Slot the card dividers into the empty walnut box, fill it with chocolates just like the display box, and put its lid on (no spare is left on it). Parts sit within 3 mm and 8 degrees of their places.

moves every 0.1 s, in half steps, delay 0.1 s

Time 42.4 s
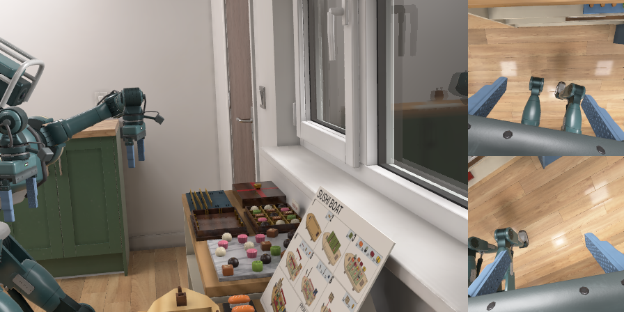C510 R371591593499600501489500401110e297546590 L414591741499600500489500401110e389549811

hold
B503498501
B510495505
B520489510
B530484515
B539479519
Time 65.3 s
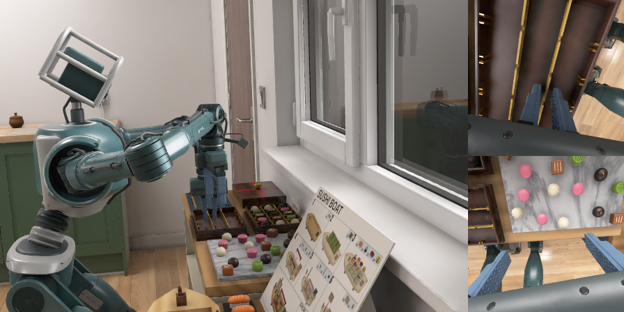C510 R482599638500600500530500405110e451558571 L475629701499600500401499485016e453570772

L494434562e466466555
L488458597e447480580
L485486619500500500500e427494597
L483498629
L482498627
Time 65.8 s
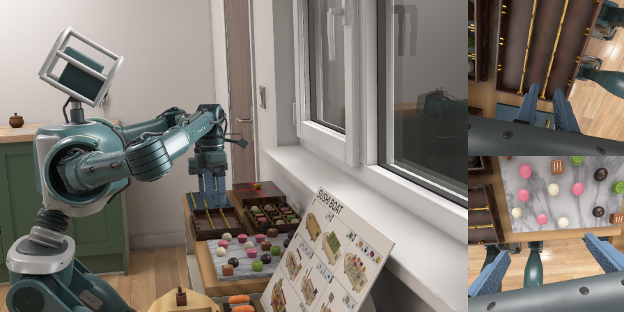C510 R482600638500600500530500405110e451558572 L472617724500600499401499485022e437564794

L482498627
L483506623
L485520613
L487530588e433514535
L493536549e465508516
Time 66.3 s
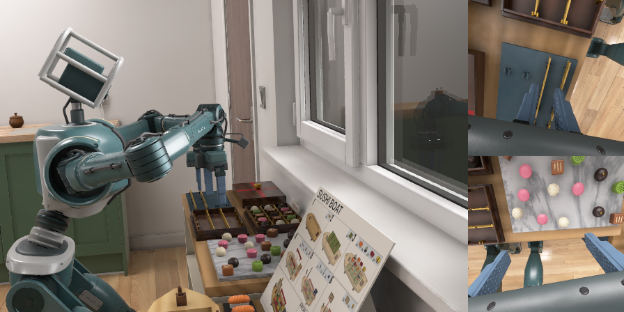C510 R482599638500600500530500405110e451558572 L468618753499600499401499485022e417569809

L497532518
L500518504
hold
hold
L500500500
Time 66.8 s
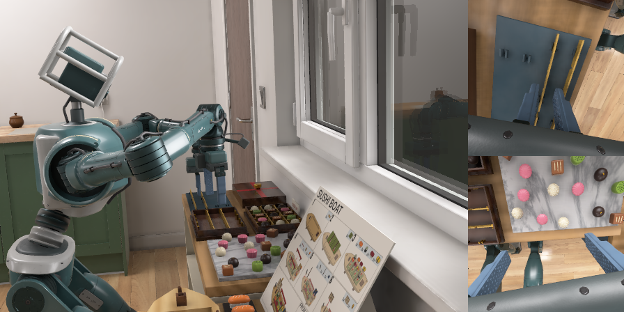C510 R482599638500600500530500405110e451558571 L467624760499600499401499485022e412570811

L501504498500500500492
L502512494
L503520493
L502524494503500499500
L502524496
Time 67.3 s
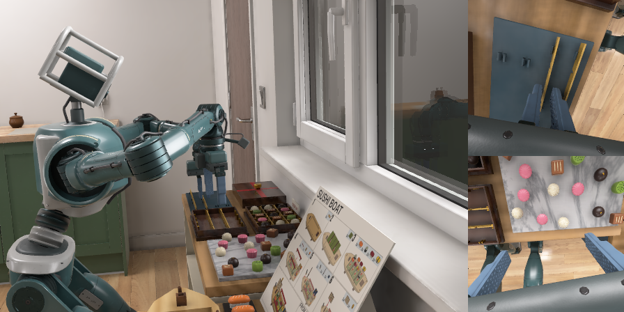C510 R482599638500600500530500405110e451558571 L468628759499600499401499485014e413571811

L500522496
L499518497
L500508500500500500497
L500502500500500500494
hold
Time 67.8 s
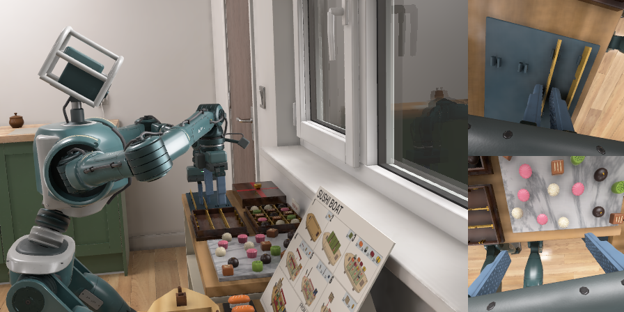C510 R482599638500600500530500405110e451558571 L468632759500600500401500485008e414573810

L500500500500500500497
hold
L500500500500500500497
hold
L500494500
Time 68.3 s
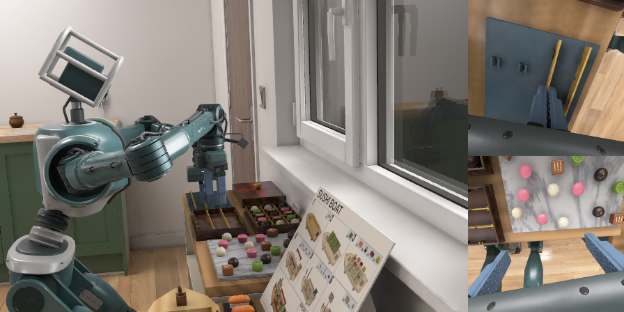C510 R482599638500600500530500405110e451558571 L468632758500600500401500485002e414573811

L500480500
L501462498500492500500
L503442493500474500500
L506434474499456502500
L511448442501444503500e550470473
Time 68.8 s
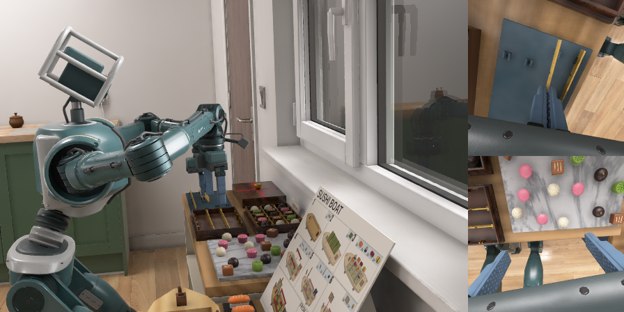C510 R482599638500600500530500405110e451558571 L468622757500600500404500472002e414570810

L516468409501438503500e575470455
L521486387501436503500e587478443
L523496377499434502500e590482429
L523498377500436500500
L524498376500434500500
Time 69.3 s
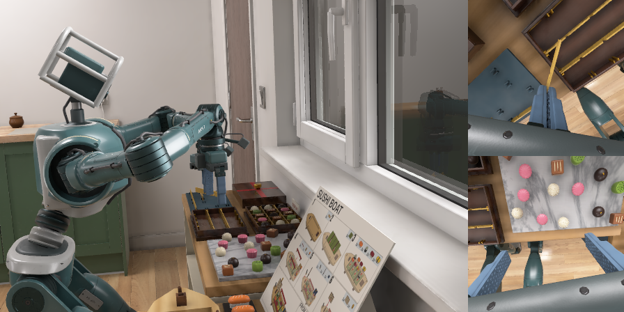C510 R482599638500600500530500405110e451558572 L473616727497600501440499420002e438563792

L524498376499434502500
L524498376499436502500e565486397
L522498375500436500500e553482392
L521504381500438500500
L518518399499444502500
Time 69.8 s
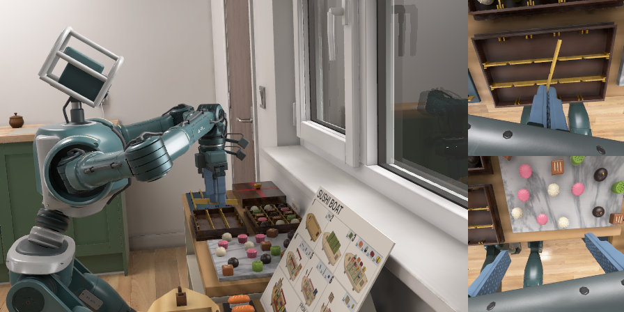C510 R482599638500600500530500405110e451558572 L478615696496600500490500401002e453560769

L514530424499456502500
L509538458500478500500
L504534486
L502520501
hold
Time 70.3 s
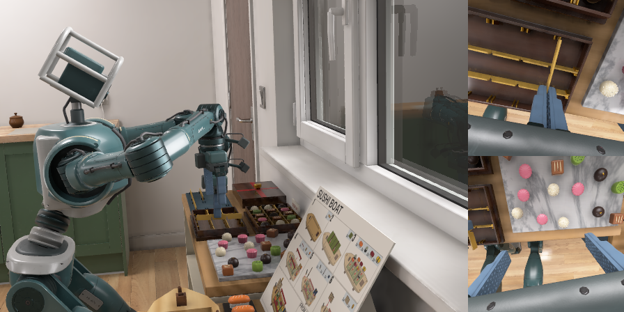C510 R482599638500600500530500405110e451558572 L481623683495600499515500401002e458564753

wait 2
L500500500
L500504500
L500510500
L500512500
L500512500
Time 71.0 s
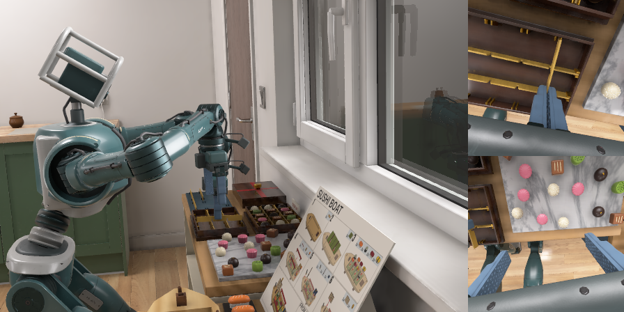C510 R482599638500600500530500405110e451558572 L481624683495600499515500401002e458564754

L502510501
L504508502
L502508501501500498500
L500510500502500496500
L498510499500500496500
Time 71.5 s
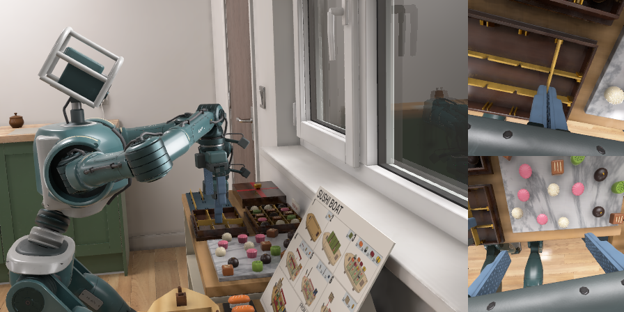C510 R482599638500600500530500405110e451558572 L481627683496600500514500401002e458566754

L500510500500500496500
L500510500502500496500e499496502
L500510500502500496500e500496500
L500510500e500500500
L500510500e499502502
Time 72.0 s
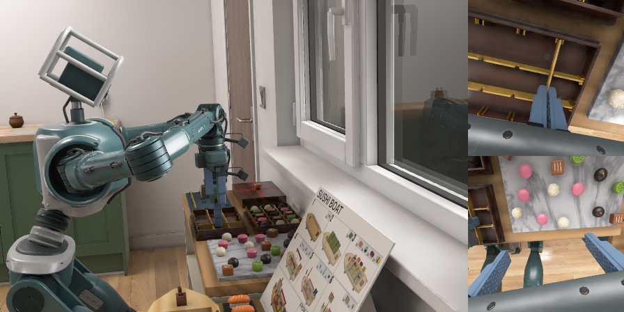C510 R482599638500600500530500405110e451558571 L481630683499600500514500401002e458566754

L500504500
hold
hold
L500500500500500500514
hold
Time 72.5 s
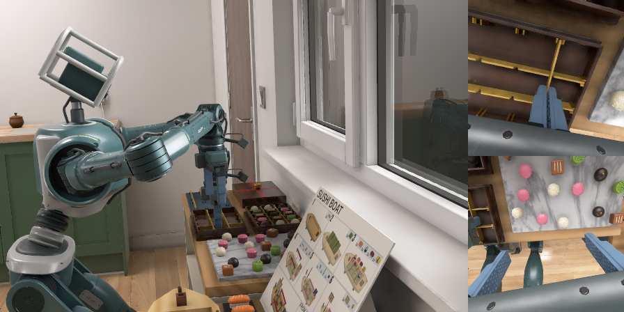C510 R482599638500600500530500405110e451558571 L481631683499600500515500401002e458566754

hold
hold
L500494500
L500480500
L498462506500502500506
